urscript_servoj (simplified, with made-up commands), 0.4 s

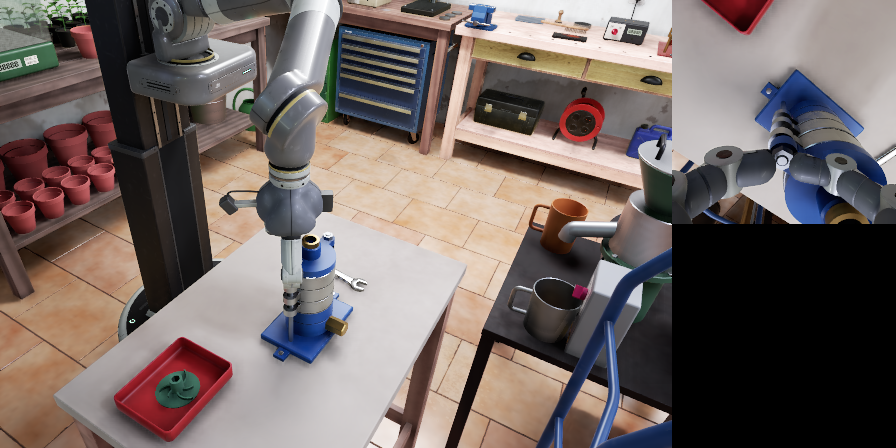R joints 5 71 -65 74 38 86 142, 584 -417 182, 0 0 -100, -53 85 0, 9, tips 0 -18 157, 30 115 165, 0 14 159, -30 115 165. Torso joints 881. Camera 889 -949 713, -32 75 -58, 90 42 5
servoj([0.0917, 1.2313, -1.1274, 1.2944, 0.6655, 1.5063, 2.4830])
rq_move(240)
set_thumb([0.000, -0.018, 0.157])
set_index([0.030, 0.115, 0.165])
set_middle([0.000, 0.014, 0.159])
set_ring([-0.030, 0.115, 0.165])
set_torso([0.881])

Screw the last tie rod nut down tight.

servoj([0.1082, 1.2039, -1.0771, 1.2962, 0.6344, 1.4660, 2.2276])
rq_move(230)
set_thumb([0.000, -0.021, 0.157])
set_middle([0.000, 0.017, 0.159])
set_ring([-0.030, 0.116, 0.164])
set_torso([0.882])
